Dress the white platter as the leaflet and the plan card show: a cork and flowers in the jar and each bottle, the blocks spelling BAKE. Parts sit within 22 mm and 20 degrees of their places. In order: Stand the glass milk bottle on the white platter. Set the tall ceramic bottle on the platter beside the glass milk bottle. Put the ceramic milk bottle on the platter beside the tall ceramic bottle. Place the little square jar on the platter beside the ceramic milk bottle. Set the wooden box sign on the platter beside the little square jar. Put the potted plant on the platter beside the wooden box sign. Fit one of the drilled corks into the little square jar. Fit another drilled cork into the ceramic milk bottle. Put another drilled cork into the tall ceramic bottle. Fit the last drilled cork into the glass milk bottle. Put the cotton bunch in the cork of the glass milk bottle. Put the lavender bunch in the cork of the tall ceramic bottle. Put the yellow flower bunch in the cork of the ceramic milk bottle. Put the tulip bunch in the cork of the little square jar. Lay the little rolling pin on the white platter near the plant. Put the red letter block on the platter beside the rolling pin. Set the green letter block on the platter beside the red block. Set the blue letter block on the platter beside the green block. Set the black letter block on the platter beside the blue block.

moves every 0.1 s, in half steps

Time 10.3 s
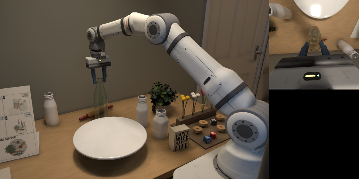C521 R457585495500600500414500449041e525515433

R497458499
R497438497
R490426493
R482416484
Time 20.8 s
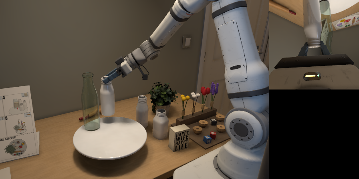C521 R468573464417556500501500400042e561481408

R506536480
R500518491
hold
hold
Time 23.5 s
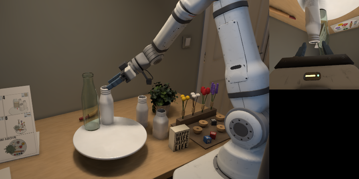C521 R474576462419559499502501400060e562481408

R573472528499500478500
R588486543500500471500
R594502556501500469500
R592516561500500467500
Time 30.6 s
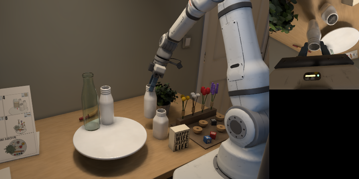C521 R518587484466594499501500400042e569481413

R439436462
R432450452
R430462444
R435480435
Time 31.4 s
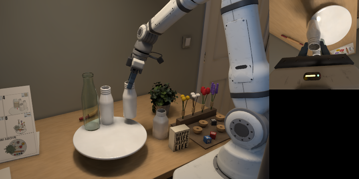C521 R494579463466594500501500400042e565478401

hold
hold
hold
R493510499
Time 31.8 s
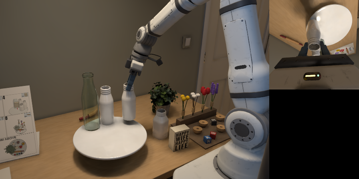C521 R493580463466594499501500400042e565478401

R486522498
R488526497
R493522499
R497512499
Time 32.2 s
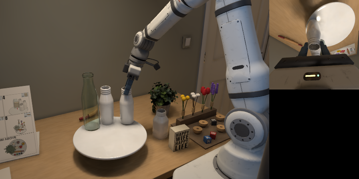C521 R491585462466594499502500400042e562480404

hold
hold
R502500499500500500510
hold
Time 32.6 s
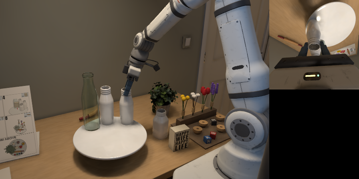C521 R491586462466594500502500400045e561480404

hold
hold
R500496500
R504478500
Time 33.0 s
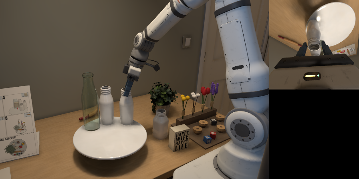C521 R491585462466594500502500400052e562480404

R513456500501500502514
R527448501
R543454502499500503500
R568472504499500503500
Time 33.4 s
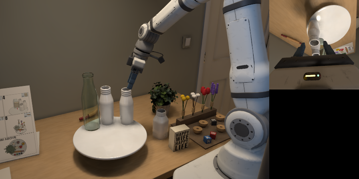C521 R496576462465594500502500400066e568477399

R591494506499500503500
R597518506
R593540506
R584560505
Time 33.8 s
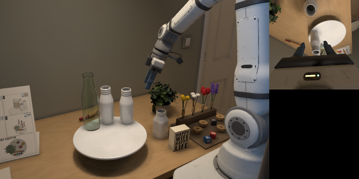C521 R516579464463593499502500400066e575475395

R577572504
R568582504501500497500
R556582503500500496500
R536572501
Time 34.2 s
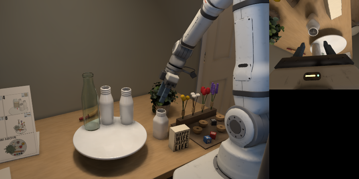C521 R531596464464593499502500400066e575477402

R518554501500500496500
R506528499
hold
hold
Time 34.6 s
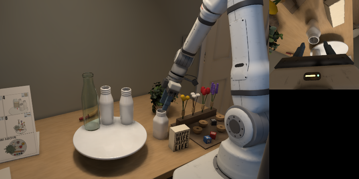C521 R533603465466594499502500400066e574479407

hold
hold
R495524503
R490546502
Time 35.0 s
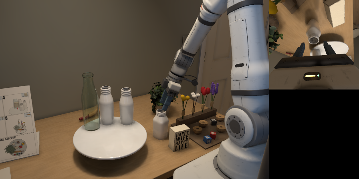C521 R533604465466594500502500400066e573479409

R490550502
R491538500
R497522497
hold
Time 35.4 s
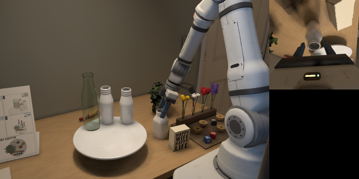C521 R531613465466594499502500400066e570482416

hold
hold
R500500500500502500468
hold
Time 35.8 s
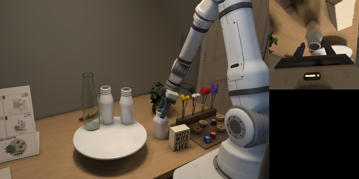C521 R531613465466594500501500400066e570482416

hold
R500498500
hold
hold
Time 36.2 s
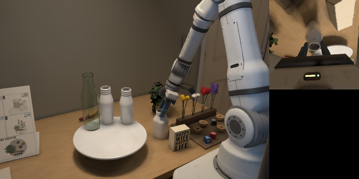C521 R531613465466594500501500400043e570482416

R500488500
R500468500
R499446498501506502500
R496428495501514502500
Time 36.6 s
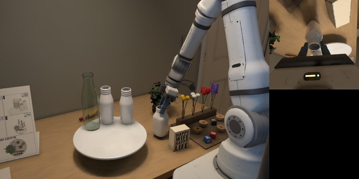C521 R531607465466594500499500400043e572480410

R490416489500518500500
R484410479500522500500
R475410470500524500500
R465414461500524500500
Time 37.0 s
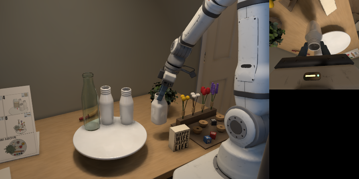C521 R527589461466594506483500401043e577475392

R455424455500524500500
R443436449501524502500
R434450447501524502500
R424464449498526501500
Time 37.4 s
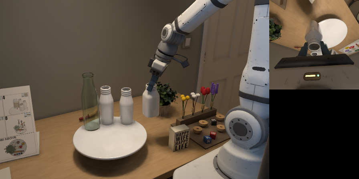C521 R516575450468594512466501406043e583473379

R416486457498526501500
R410508467499526503500
R412528477499526503500
R419548487500526500500
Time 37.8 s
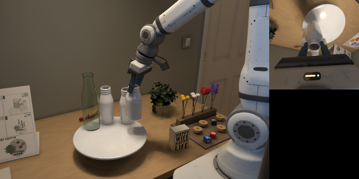C521 R497576442471594518448500414043e577474383

R438558500500522500500
R464554508498516501500
R486536509498510501500
R498516505
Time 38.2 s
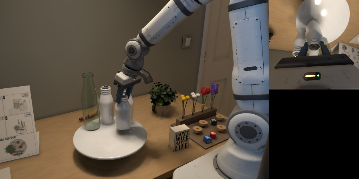C521 R488586443473594521438500422043e566476390

hold
R502500499
hold
R502506504
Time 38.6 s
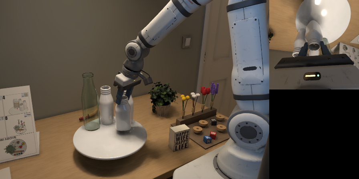C521 R488587443474594521438500422043e565476390

R505518511
R507526515
R506526508
R503516503
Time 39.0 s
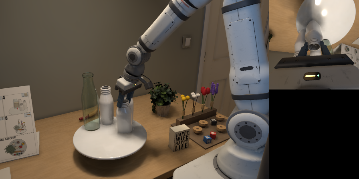C521 R489592445473594521438500422043e563477392

R503506501
hold
hold
R500498500500500500500
hold
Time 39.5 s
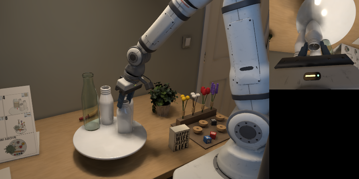C521 R489592446473594521438499422043e563477393

hold
hold
R500500500500500500510
R500500500500500500509
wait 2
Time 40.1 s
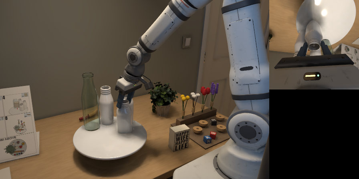C521 R489592446473594521438499422052e563477393

hold
R504486498
R508464494500500500514
R515450489496494495500
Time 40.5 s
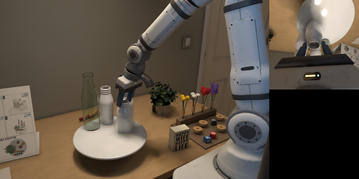C521 R490589445473594521438499422052e565476391

R521446484490486487500
R534448478485476476500
R552450469482466466500
R568462462480462461500
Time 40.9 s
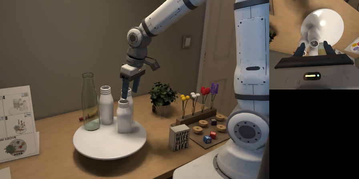C521 R497578440486599508452500412066e571475387

R577478458481462458500
R580502463485462458500
R582524469489462457500
R578546477491464456500
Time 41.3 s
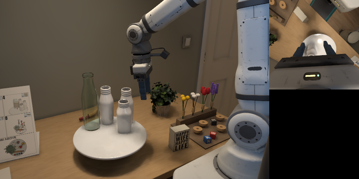C521 R514577432516599497478500402066e571475387

R569558488492464455500
R564568499496464453500
R557572504501464453500
R550574512503464454500
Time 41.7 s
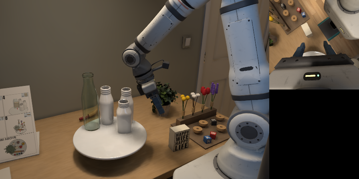C521 R528591431548588502505500400066e559478393

R543574517506464455500
R540574524509464456500
R537572527512464459500
R533562524513470465500
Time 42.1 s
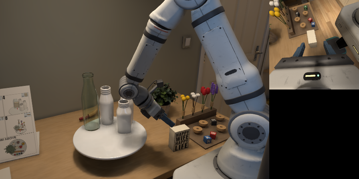C521 R537607436570567523531500405066e538488401

R526548519511480475500
R518528509505488487500
hold
hold
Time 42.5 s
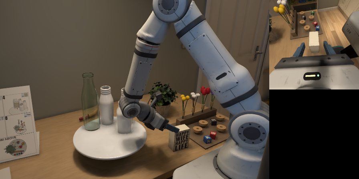C521 R541614439575557533541500409066e529495404

R500498500
hold
hold
hold
R512518508
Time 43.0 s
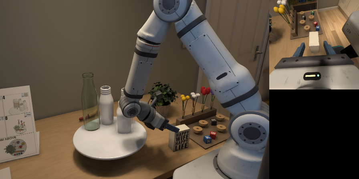C521 R541614439575558533541500409066e529495404

R526536514
R529540515500502500500
R522532510
R512518503
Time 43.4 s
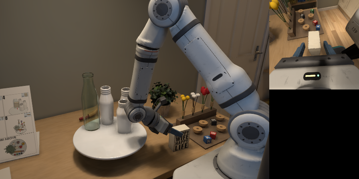C521 R546621442575557533540500408066e526499410

R503506501
hold
hold
R500500500500500500468
hold
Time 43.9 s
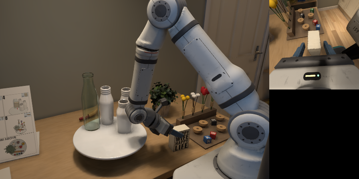C521 R546622442575557533540500408066e525500410

hold
hold
hold
hold
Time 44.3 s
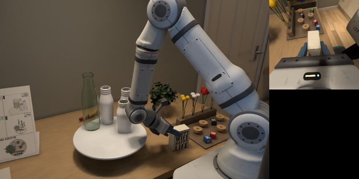C521 R546622442575557533540500408044e525500410

R500496500
R499478498
R494454496
R479430488502498499500
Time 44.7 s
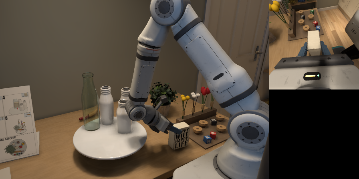C521 R546618441575558533540500408044e529496408

R460418481
R443414471500498500500
R432418467499498498500
R426424464501498497500
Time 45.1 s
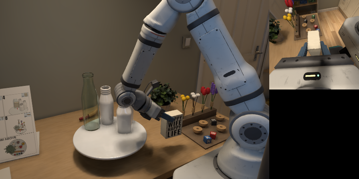C521 R535600436574558534542500409044e537488397

R419432463502498499500
R412440461500496500500
R408446463
R404452465499498498500
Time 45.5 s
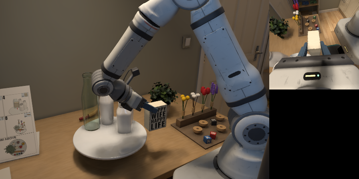C521 R516586427573558536544500410044e536487390

R402456468502498499500
R399462472502496499500
R396468475500496500500
R390476487500496500500
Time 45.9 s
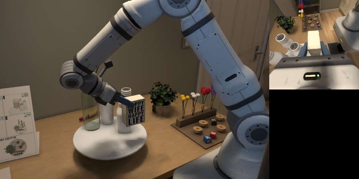C521 R494578421573557538546500411044e527492387

R390488500502496499500
R401516519502496499500
R417542536500496500500
R444568546500494500500
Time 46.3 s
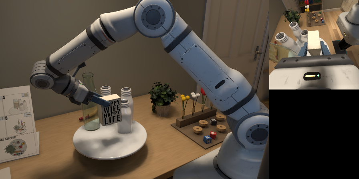C521 R473580424572557539548500412044e513504389

R471582547
R490576540500496500500
R498560529
R500532515
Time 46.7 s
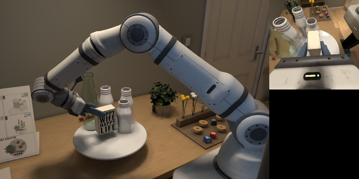C521 R469595432571557541550499414044e505514393

R500510504
hold
hold
R503512505
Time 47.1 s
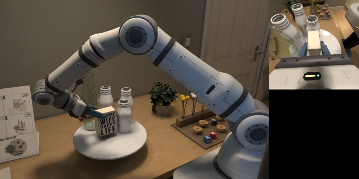C521 R469596432571557541551500414044e505514393

R505524511
R503528512
R501522506500498500500
R501512502
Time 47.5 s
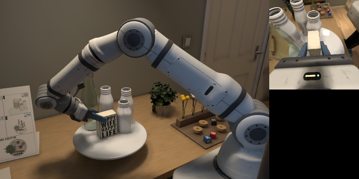C521 R469601434571557542551500414044e504517395

R502506499
hold
hold
R500500500
hold
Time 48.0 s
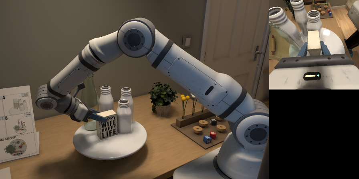C521 R469601434570557542551500414044e504516395

hold
R500500500
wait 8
R500500500500500500510
R500500500500500500508
hold
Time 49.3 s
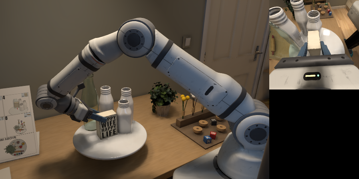C521 R469601434570557542551500414049e504516395

hold
R499498498
R490484492
R478470486500500500540
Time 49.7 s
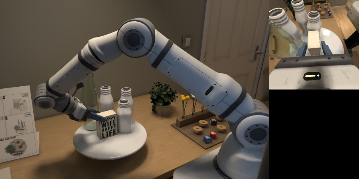C521 R468599433570557542551500414052e504516394

R477464484498504501540
R484464485497506503540
R492464488497508508540
R497464488495510509540
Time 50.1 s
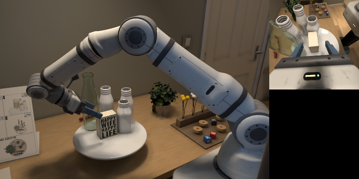C521 R465591430570561537547500412084e505515393

R503464492495510509500
R509464496495510509500
R514464498497510508500
R518466501497512508500
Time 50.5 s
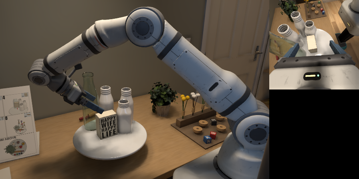C521 R467584429568566530541500409110e509509394

R521470502495512509500
R522470505495512509500
R523472507498510510500
R524474509498510510500
